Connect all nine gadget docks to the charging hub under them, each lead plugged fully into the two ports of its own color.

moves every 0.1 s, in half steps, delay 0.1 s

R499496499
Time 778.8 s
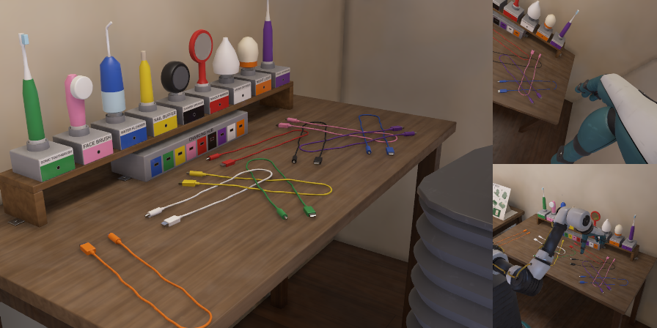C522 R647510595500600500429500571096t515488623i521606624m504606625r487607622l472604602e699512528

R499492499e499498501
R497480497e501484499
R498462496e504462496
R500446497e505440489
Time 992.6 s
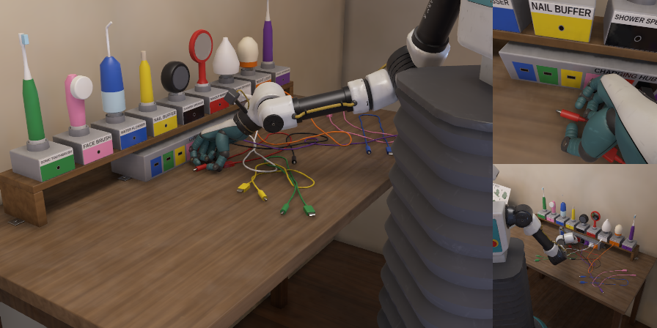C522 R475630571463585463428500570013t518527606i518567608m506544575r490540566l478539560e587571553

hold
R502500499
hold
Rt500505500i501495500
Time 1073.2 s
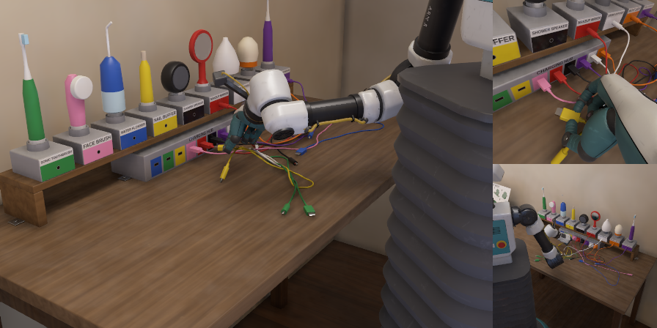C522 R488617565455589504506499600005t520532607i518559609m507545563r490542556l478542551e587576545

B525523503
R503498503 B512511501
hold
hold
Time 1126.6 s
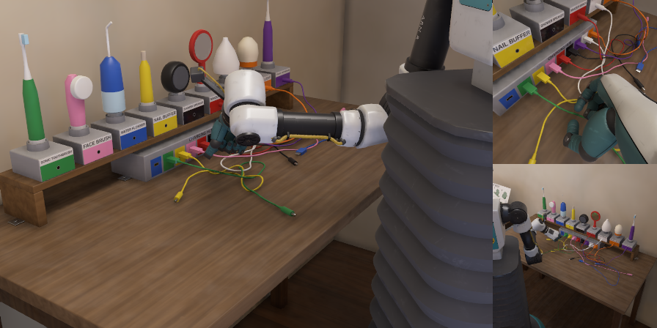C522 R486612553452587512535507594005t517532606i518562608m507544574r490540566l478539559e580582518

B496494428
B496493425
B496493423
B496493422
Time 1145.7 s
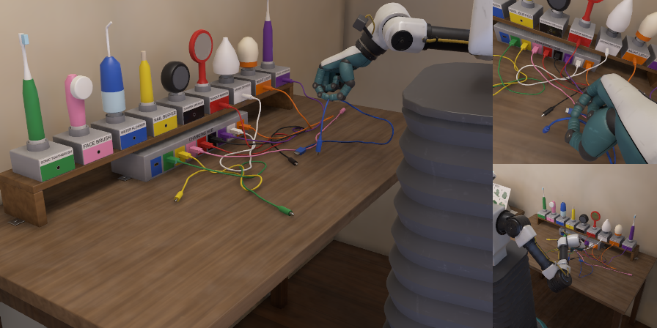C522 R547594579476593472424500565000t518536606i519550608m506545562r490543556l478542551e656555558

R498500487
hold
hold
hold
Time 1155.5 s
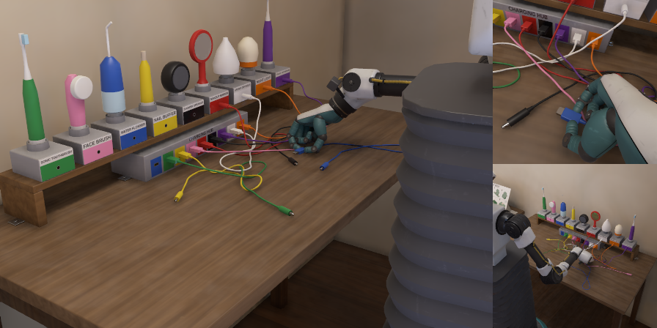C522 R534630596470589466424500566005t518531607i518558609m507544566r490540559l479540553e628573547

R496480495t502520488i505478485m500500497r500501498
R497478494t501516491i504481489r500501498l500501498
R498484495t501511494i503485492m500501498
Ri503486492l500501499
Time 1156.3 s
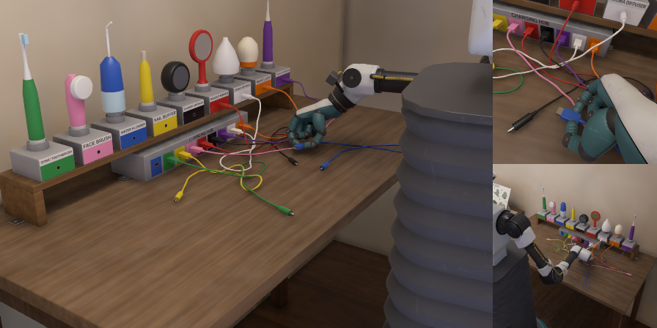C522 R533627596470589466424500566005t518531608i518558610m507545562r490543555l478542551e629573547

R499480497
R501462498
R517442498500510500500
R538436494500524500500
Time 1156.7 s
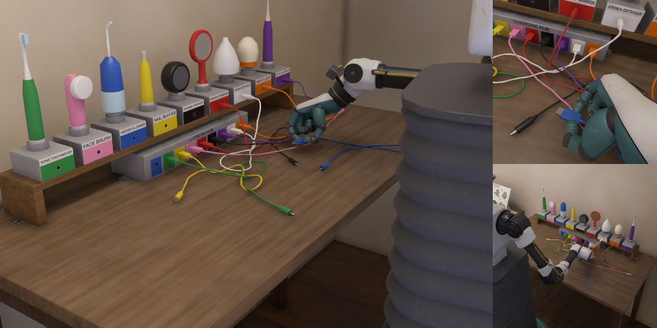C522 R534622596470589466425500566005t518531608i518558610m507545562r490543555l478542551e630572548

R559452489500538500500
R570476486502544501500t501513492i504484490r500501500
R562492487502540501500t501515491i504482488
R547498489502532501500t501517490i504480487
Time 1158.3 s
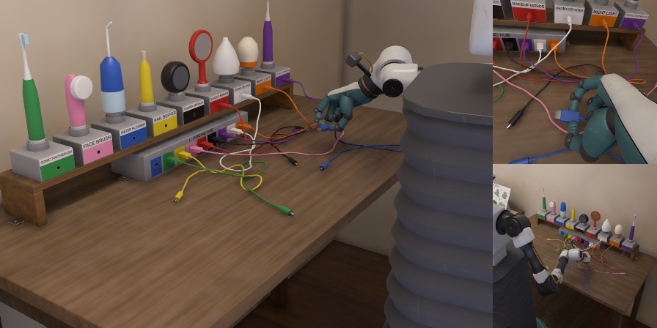C522 R545615591460589479451499587005t518532608i518558610m507546562r490543556l478542551e649567543

B509524549
B512530559
B513533567
Ri503486492 B513535572
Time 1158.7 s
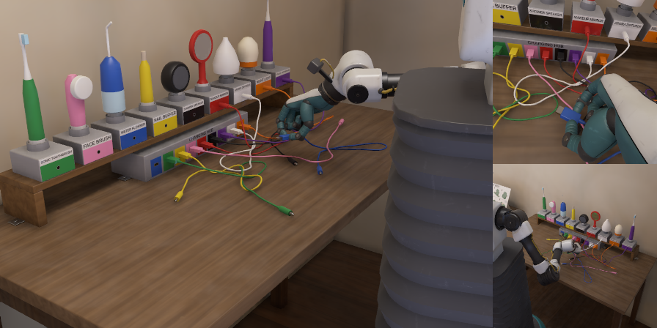C522 R515615570464589472437499578005t519531608i518558610m507546562r490543556l478542551e625568541

B513536573
B512535571
B512533568
B511529560
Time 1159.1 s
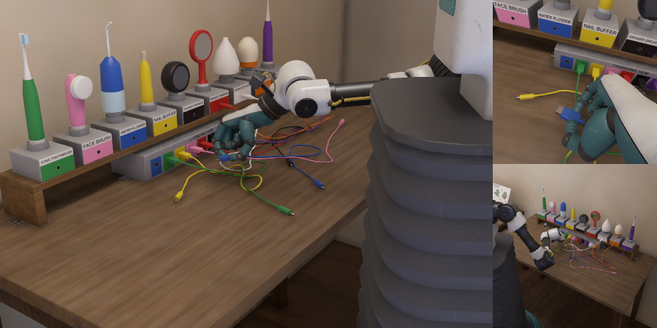C522 R487615542470589466423499564005t519531608i518558610m507546562r490543556l478542551e604567535

B509525551
B507519538
B505512525
hold
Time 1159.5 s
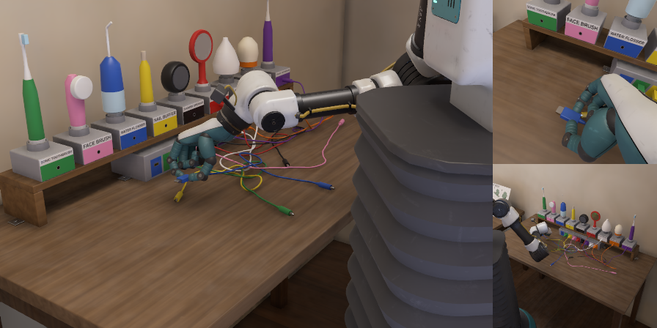C522 R470615518475589462415499553005t519531608i518558610m507546562r490543556l478542551e585567527

hold
hold
hold
hold
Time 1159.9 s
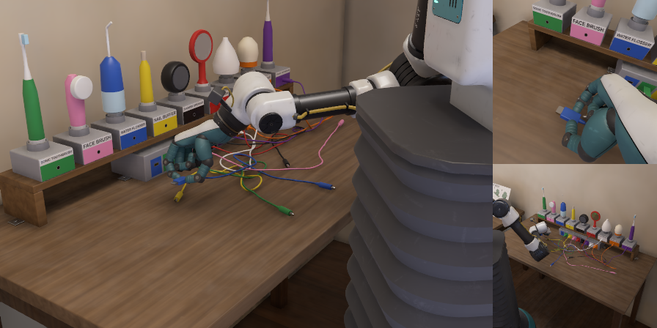C522 R469615517475589462415499552005t519531608i518558610m507546562r490543556l478542551e583567526

hold
hold
hold
hold
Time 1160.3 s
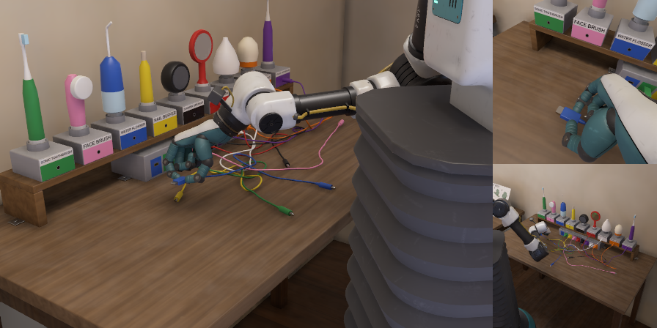C522 R469615516475589462415499552005t519531608i518558610m507546562r490543556l478542551e583567526

R500498507500512500500
R500498516500526500500
R500498523501540502500
R499500531503550501500
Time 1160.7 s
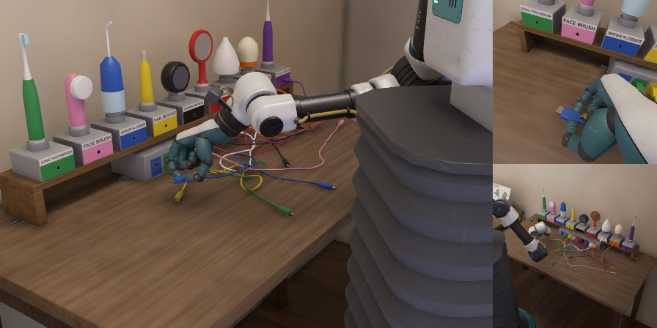C522 R469615519471589465421499562005t519531608i518558610m507546562r490543556l478542551e584568524

R500500532503554501500t501511493i503485491
R499500535503556501500t501514492i504483489
R499500535502556499500t501516491i504481488
R497500534502554499500t501518489i504480486
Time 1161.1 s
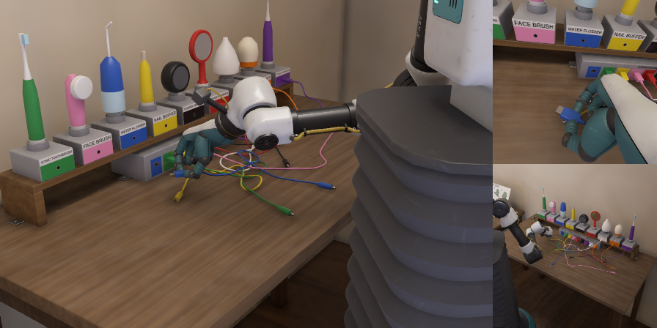C522 R469615527460589479450498587005t519531608i518558610m507546562r490543556l478542551e582573516

R497500534503554501500t501520488i505478485
R497500534503556501500t502522486i506476482
R498498533502556499500
R496498533502556499500
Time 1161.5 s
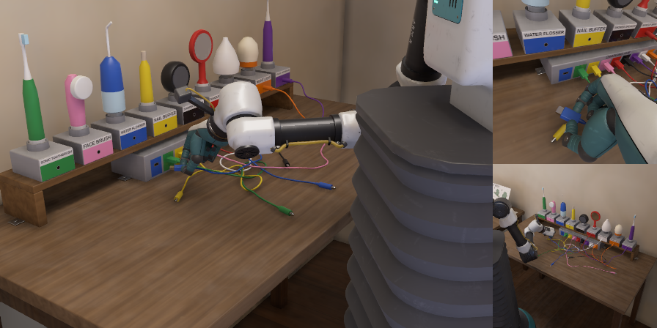C522 R468615535455589497487497599005t519531608i518558610m507546562r490543556l478542551e575577509

R497500534503556498500t501520487i505478484
R497500534503554498500t501518489i504480486
R495502535502554499500t501516490i504481488
R490506534502550499500t501514492i504483490r500500499
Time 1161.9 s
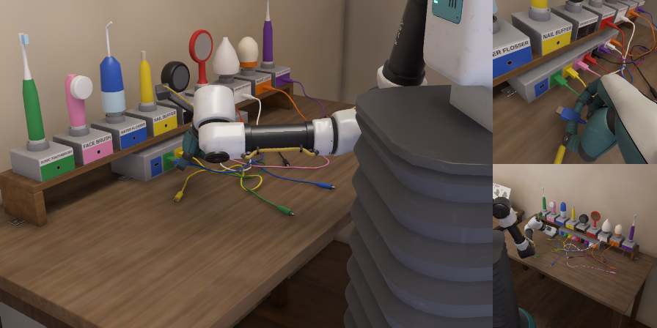C522 R468616544458589517530496595005t519532608i519558610m507546562r490543556l478542551e560579502

R479522535502540499500t500510494i502486492
R472534535502528499500
R469532530
R471520522500504500500t502512493i500484490
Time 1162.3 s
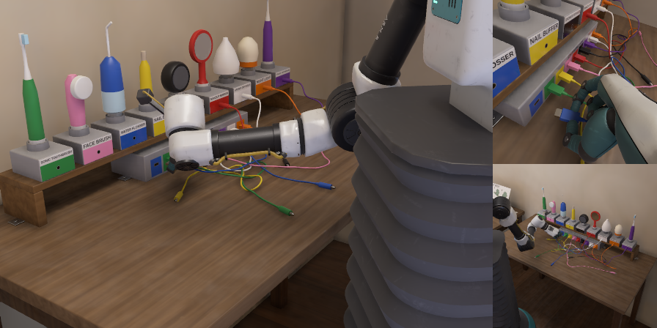C522 R463621551463589526549495587005t518532607i523558610m507546562r490543555l478542551e549577500

R482508513t503514492i499482488
Ri500483488
Rt502510494i503486492
hold
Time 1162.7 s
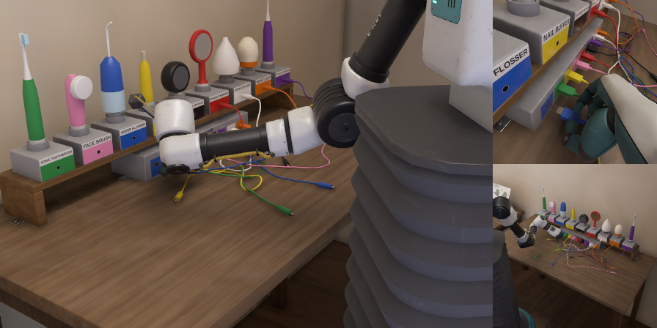C522 R460624554464589526549495587005t519531608i518558610m507546562r490543555l478542551e543575500

hold
hold
R495494503499502494500
R488494507498504489500
R482492508499506487500
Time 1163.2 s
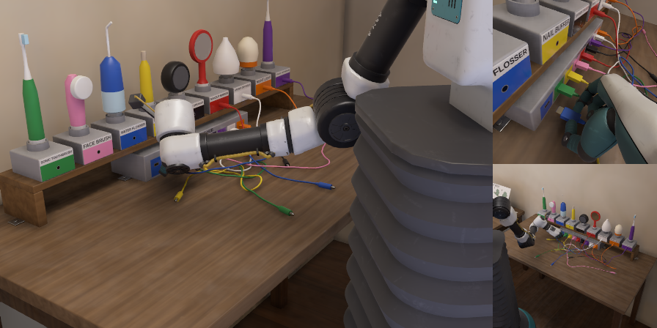C522 R460624554465590526550494587005t519531608i518558610m507546562r490543555l478542551e542574500

R483494507498504489500
R487494505499502494500
R493494504
R495496503
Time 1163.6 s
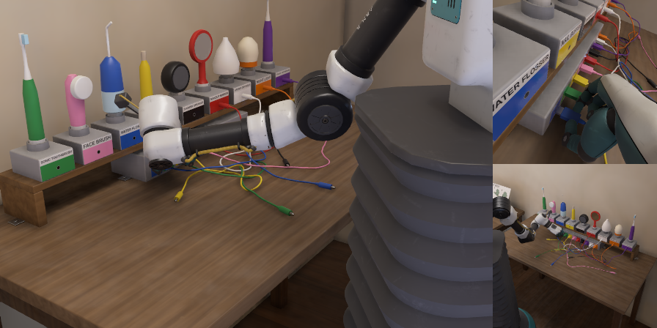C522 R456623556472593526552492585005t519531608i518558610m507546562r490543555l478542551e533571500

R496496505t500512493i503485491
Rt500514492i503483489
R497496502500500500500t501516491i504482488
Rt502518489i504479486
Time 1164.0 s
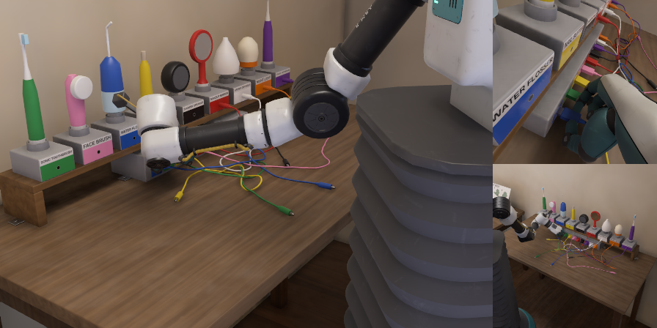C522 R456623557473593526552491585005t518531608i519558610m507546562r490543555l478542551e533570500

Rt502520488i504478484
Rt503522486i506476482
Ri506476482
hold
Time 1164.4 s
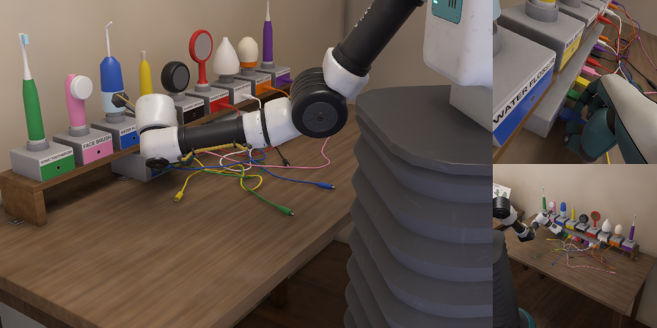C522 R456623557473593526552491585005t518531608i518558610m507546562r490543555l478542551e532570500

hold
R497498499
R494498501
R492498502
R491500505
hold
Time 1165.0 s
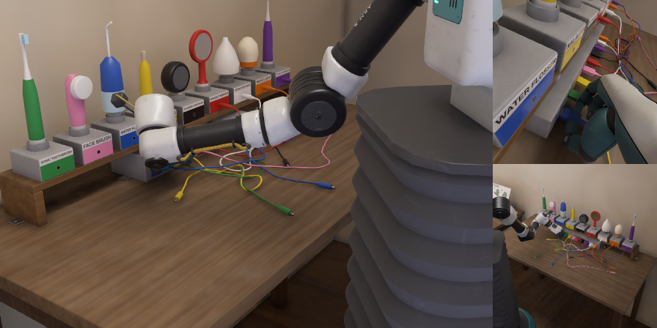C522 R456623557473593526552491585005t518531608i518558610m507546562r490543555l478542551e531570500

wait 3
Rt502520488i505478485
R497498499t501510495i502489494
R499498498500500500500t500499500i500501500
Rt500497500i500502500
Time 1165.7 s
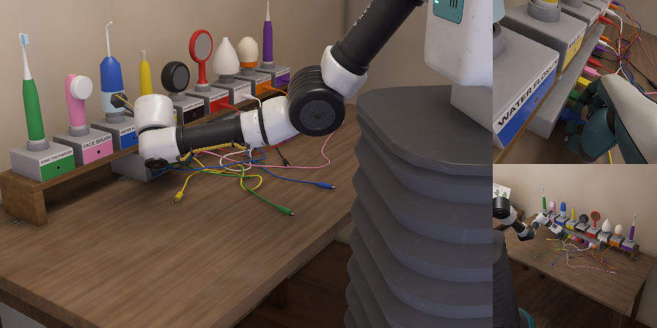C522 R455623557473593526552491585005t518531608i518558610m507546562r490543555l478542551e531569500

R501496497t500495501i499505500
R505496497t499493500i499509499m500499504r500499502l500499501
R509498495498502504500t499496499i499508498m500498507r500498506l501498505
R513498490497504506500t500502498m500498507r500498505l500498504
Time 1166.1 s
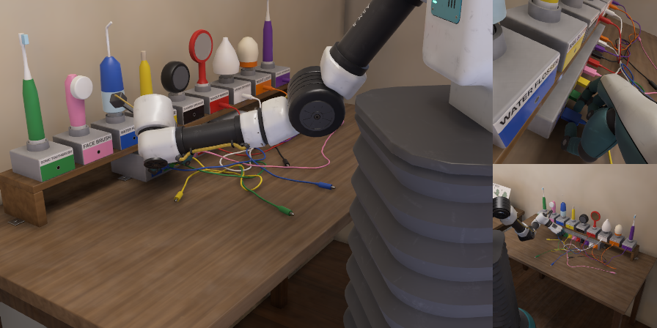C522 R455623557473593526552491585012t518527608i517563610m507545563r490543556l478542551e531569500

R520498486494508510500t500504499i500501499m500499507r500500505l501498504
R524500481492512514500i500500499m500500505r500499505l500499505
Ri500498500r500499505
R508496493m500500502r500499503
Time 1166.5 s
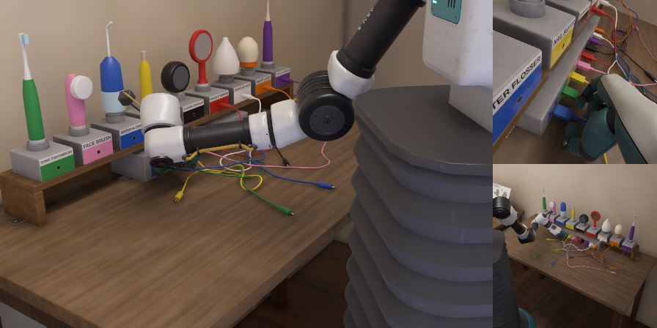C522 R458624555468592524557498582012t518528607i517567608m507543572r490541562l479539556e536572500

R501496497498500501500r500500502
Ri500499500
hold
hold
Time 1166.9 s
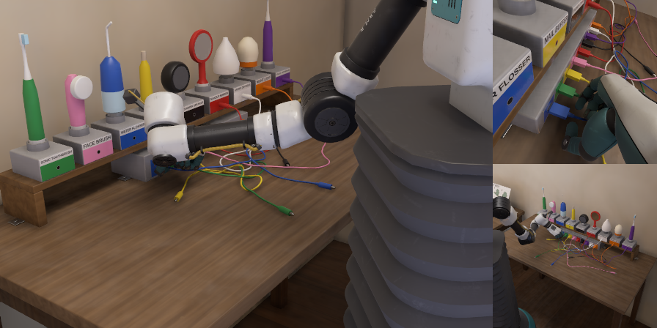C522 R459624554467592523558500582011t518529607i517566608m507543574r490540566l478539559e537572501

hold
R500496500t500505500i501495500
R497496499
Ri501495500
Ri500495500
Ri500495500
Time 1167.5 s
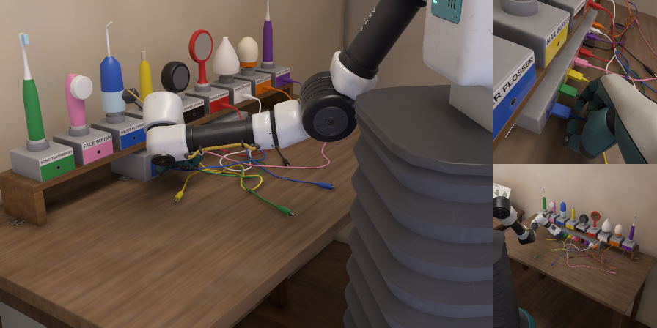C522 R458624554467592523558500582004t518533607i518561608m507543574r490540566l478539559e537572500

Rt500501499i500495500
Rt500503500i501495500
Rt500503500i501495500
Rt500503500i500498500
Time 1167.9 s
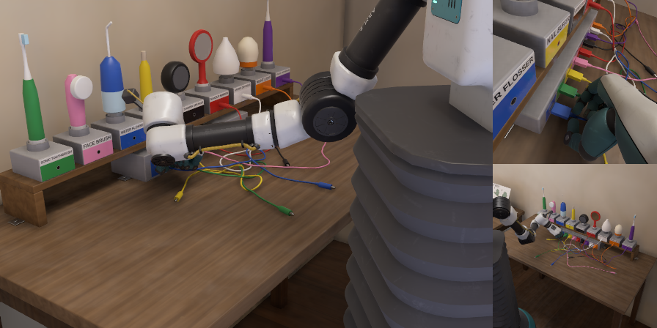C522 R458624554467592523558500582000t518535607i519555608m507543574r490540566l478539559e537572500

Rt500503500i500501500
Rt500501498i500497498
Rt500505497i501493496m500500498r500500498l501500498
Rt501508495i502489494m500500497r500500497
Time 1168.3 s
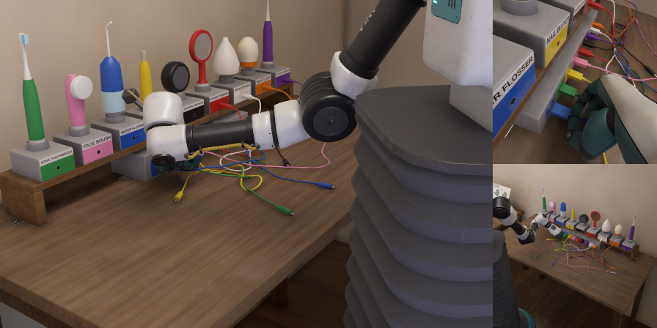C522 R458624554467592523558500582000t517537607i519555609m507543574r490540566l478539559e537572500

Ri502490494m500500497l501501497
Rm500500497r500500497
Ri501491495m500500497r500500497l501501497
Rt501508495i501490494m500500497r500500497
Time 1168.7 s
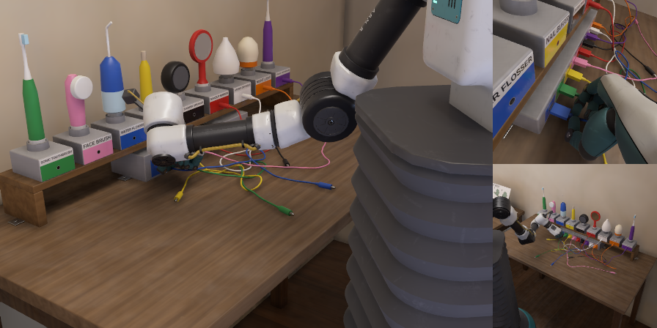C522 R458624554467592523558500582000t518537606i520553608m507543571r490540563l479540557e537572500

Rm500500497r500500497l500500498
R497494499m500500497r500500497l500500498
R496494500m500500497l500500498
Rt501509496m500500497r500501497l500501498
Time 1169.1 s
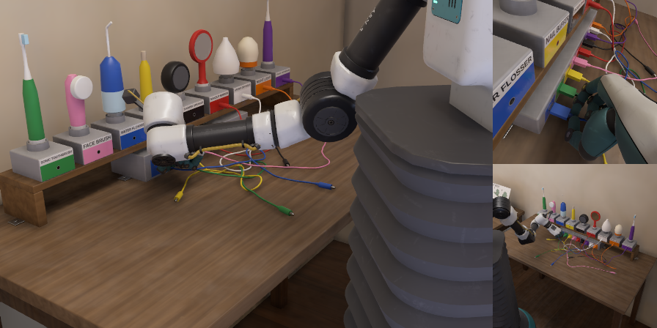C522 R458624554467592523558500582000t518538606i520553609m507543566r490540559l479540553e537572500

R494494501
R490494503
Rm500501499r499501499l500501499
hold
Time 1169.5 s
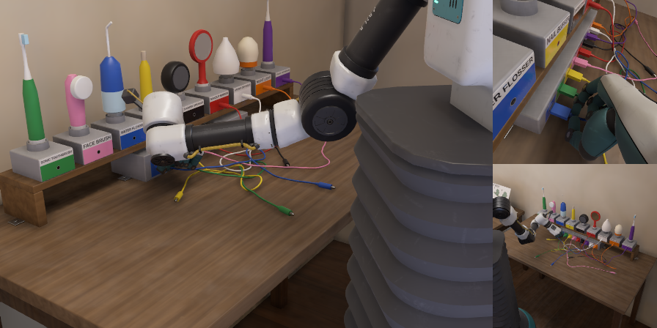C522 R458624554467592523558500581000t518538606i520553609m507543564r490541557l479541552e536572500

hold
Rm500501499r500502499
R494494501
R491494505
R488494507
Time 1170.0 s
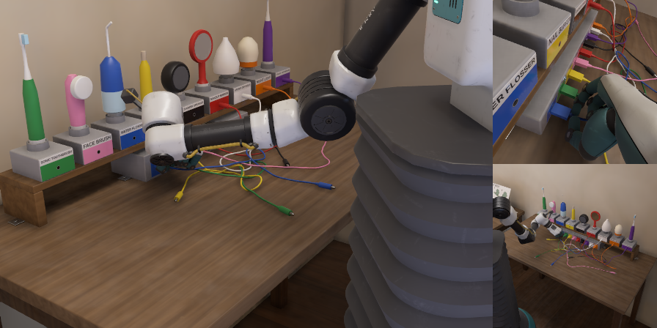C522 R458624555467592523558500581000t518538606i520553609m507545563r490543556l478542551e535571501

hold
hold
R493494500
R498494497t502511494i502487491
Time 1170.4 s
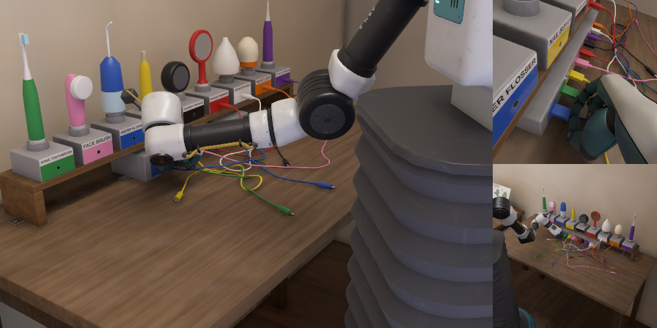C522 R458624555468592523558500581000t517538606i520553609m507545563r490543556l478542551e535571501

R502494496t502512493i502486490
R506496494
Ri503486491
R505496493t502509496i502490494
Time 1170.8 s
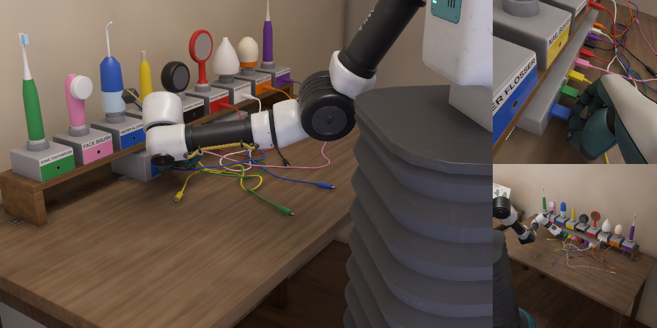C522 R458624555467591523558500582000t517538606i519552608m507545562r490543556l478542551e537572501

Rt502510495i503489493
R504496495t502512493i503487491
Rt502513492i503486490
R502496499
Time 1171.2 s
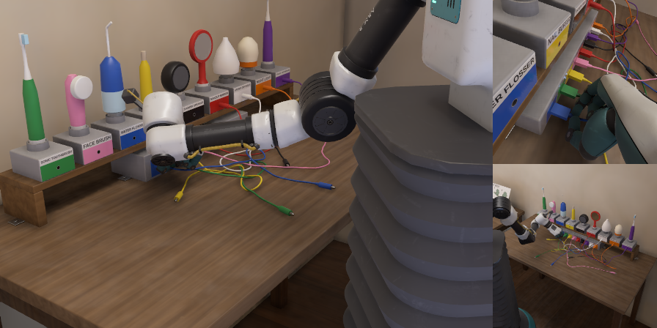C522 R458624555467592523558500582000t517538606i519552609m507545562r490543556l478542551e537572501

R497496499
R492494502t502511494i503488492
R490494503t501510495i502489493
R490494506t502511494i503488492
Rt502512493i503486491
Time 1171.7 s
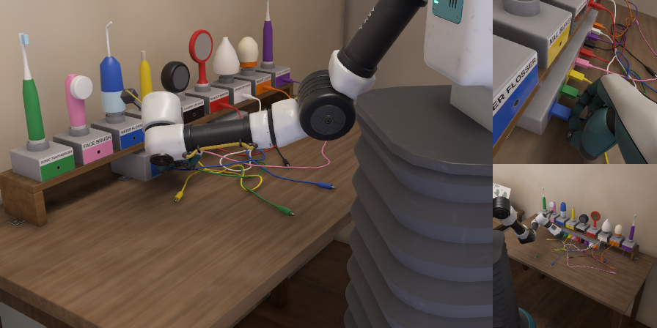C522 R458624555467592523558500582000t517538606i519552609m507545562r490543556l478542551e535571500

R490494503t503513493i503486490
hold
hold
R494494501t503511493i503488491m500500501r500500501
R496494500t502505497i501496495m500498503r500499502l501498502
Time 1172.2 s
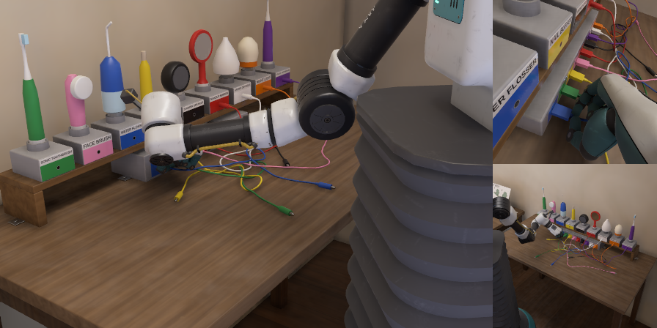C522 R458624555468592523558500581000t516538606i519552609m507545562r490543556l478542551e535571501

R497496499500500500500t501498500i499505499m500498506r500499505l500499504
R499496498t501495501i499508500m499499510r500498505l501498505
R503494498t501494501i499508500r500499504l500499504
R509488495i499507500
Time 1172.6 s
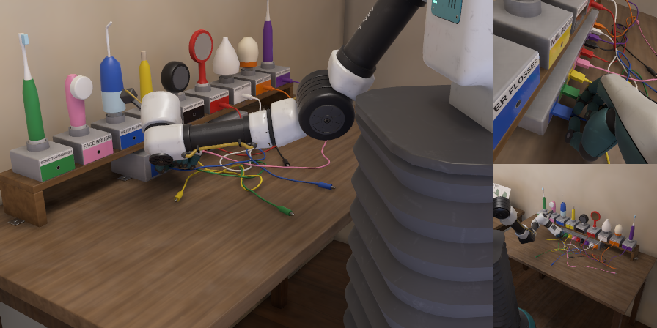C522 R457624555467592523558500582000t517536606i518558608m506543570r490542561l479540555e535571501

R517474490i500502500m500500502r500500502l500500502
R525458483t500500501m500500501r500500502
R535442473500490500500t500501500i500498500l500500502
R542436469500478500500t500495500i499504500r500500502
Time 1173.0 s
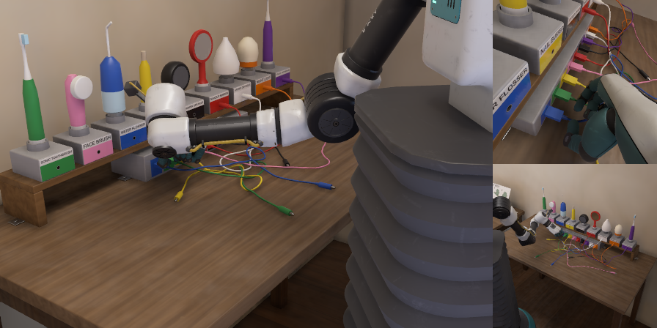C522 R461618553467592523557500582005t517533607i518562608m506543574r490541563l478539558e539573502

R533454474501462502500i499505500
R519476482502450503500l501500501
R509494488502442503500r500499501
R504500491502440503500
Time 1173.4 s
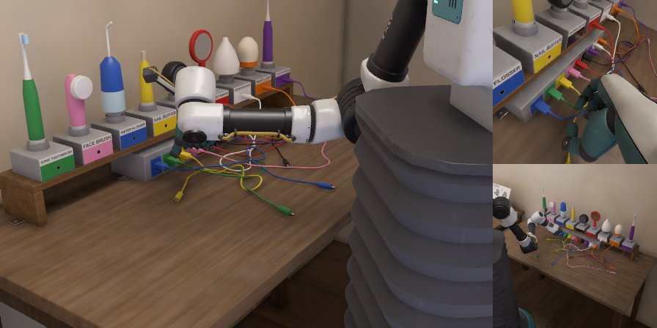C522 R466611548461591513532500595012t517528606i517566608m506543574r490541565l479539559e554576506

R504502491500440504500r500499501
R503502489499440505500
R501500490499440505500
R502500492499442505500
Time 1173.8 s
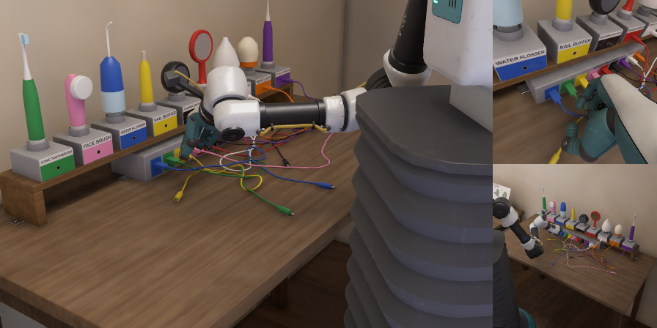C522 R467612545456590496490500600012t517528606i517567608m506543574r490540566l479539559e570574517

R502500492500440504500
R499502491498442504500
R499502491498440504500
R499502491498440504500
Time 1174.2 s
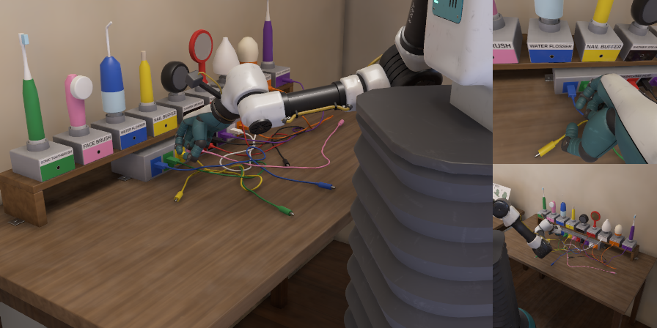C522 R467612543460589477451500587012t517528606i517567608m506543574r490540566l479539559e579564530

R500502493498440504500
R498502492497442502500
R496500493497446502500
R496500493497452502500
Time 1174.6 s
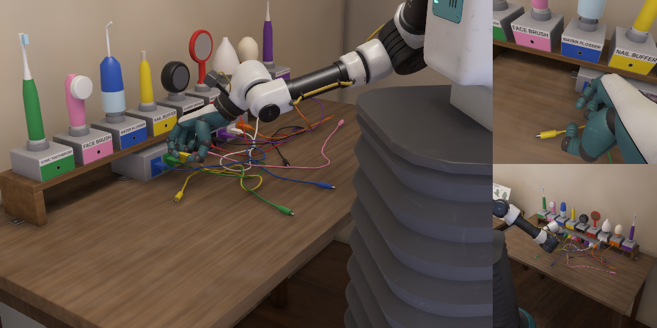C522 R467614541471587461420500559012t517528606i517567608m506543574r490540566l479539559e580553542

R498504492497456502500
R499510491498458501500
R499516491498460501500
R498526492498470501500
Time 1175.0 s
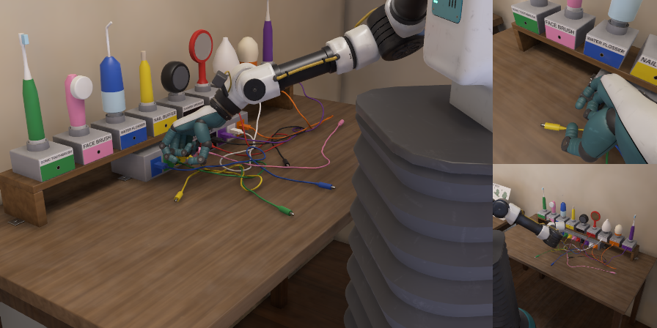C522 R467616540485586451404500529012t517528606i517567608m506543574r490540566l479539559e573547547

R499536494
R500530493500494500500
hold
hold
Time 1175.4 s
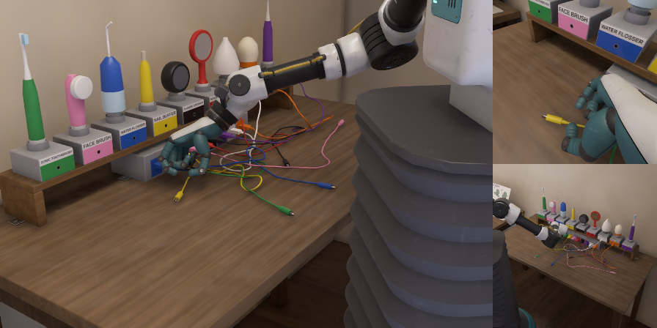C522 R467622539488586450402500522012t517528606i517567608m506543574r490540566l479539559e571551544

hold
R498510480506498499500
R493522465512494497500
R490530459514492496500
